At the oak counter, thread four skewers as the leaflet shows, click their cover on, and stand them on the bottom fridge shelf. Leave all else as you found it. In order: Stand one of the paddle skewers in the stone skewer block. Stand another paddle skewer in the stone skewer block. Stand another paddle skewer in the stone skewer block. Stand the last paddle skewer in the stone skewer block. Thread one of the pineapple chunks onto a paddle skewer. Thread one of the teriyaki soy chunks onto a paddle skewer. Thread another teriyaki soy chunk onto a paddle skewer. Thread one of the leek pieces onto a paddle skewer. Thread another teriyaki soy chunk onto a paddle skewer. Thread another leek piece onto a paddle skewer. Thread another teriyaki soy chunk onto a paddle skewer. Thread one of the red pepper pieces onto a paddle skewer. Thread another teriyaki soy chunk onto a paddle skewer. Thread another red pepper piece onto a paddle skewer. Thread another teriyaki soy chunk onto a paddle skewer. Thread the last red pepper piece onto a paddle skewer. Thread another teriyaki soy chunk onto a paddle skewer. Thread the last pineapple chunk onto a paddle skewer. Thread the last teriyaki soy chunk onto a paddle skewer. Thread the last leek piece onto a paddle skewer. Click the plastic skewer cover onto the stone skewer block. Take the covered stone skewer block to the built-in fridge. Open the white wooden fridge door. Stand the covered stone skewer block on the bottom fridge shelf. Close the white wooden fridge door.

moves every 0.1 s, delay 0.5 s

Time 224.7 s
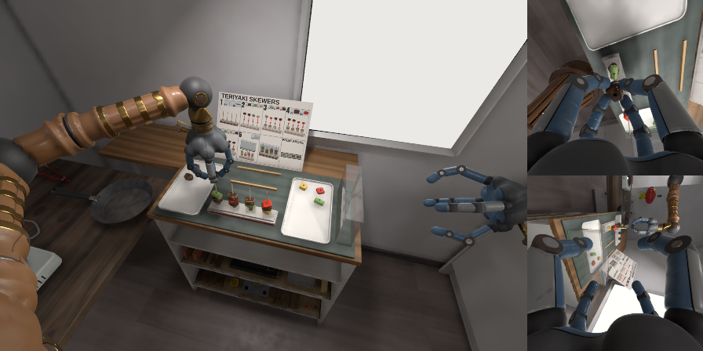C544 R615623353408533522494433574112t500434679i566500679m500566678r434500678e654634242 L459640397500600500477500597027t500523679i526500680m500477679r474500680e374577337 E507545

L499524498m498512494r514502493
L499524498e503511500
L498519498
L498513498
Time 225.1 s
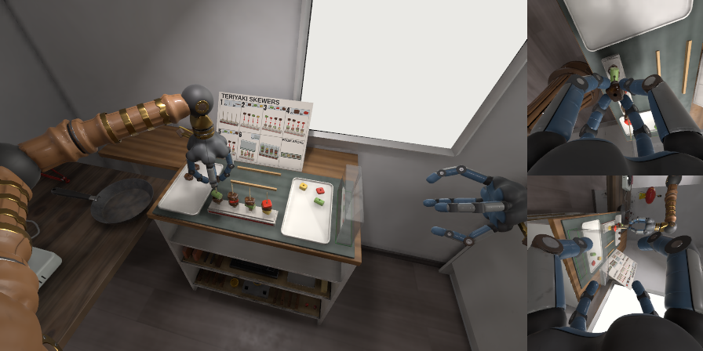C544 R615623353408533522494433574112t500434679i566500679m500566678r434500678e654634242 L459645397500600500477500597027t500523679i526500680m500477679r474500680e374580336 E507545

L499507498
hold
L499500499
L499500499
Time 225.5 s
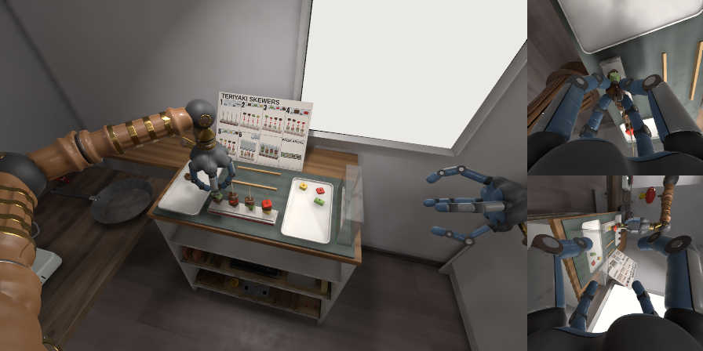C544 R615623353408533522494433574112t500434679i566500679m500566678r434500678e654634242 L459655397500600500477500597027t500523679i526500680m500477679r474501680e374585336 E507545

hold
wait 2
Lt500496498i493501497m499506497r507501497
L499499499t500499500i499500500m500501500r501500500
Lt500501500i501500500m500499500r499500500
